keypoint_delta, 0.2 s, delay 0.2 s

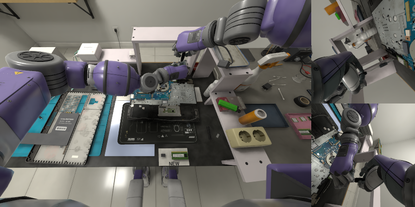R 120 296 389, 13 81 57, -98 1 21, 13, tips 16 34 123, 23 63 125, 7 62 124, -10 43 56. L 124 359 403, 29 15 95, -96 5 28, 0, tips 16 -38 106, 19 -56 109, 7 -45 63, -10 -44 55. Base. Head 0 63. Camera 500, 0 89 46, 100 0 0

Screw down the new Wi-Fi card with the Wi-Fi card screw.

R513500501473501510480501499t499502500i500500500m500499500r500500500 L500502499500499500500499500t506474478i507528475m500500500r500500500 B500500500 E500499
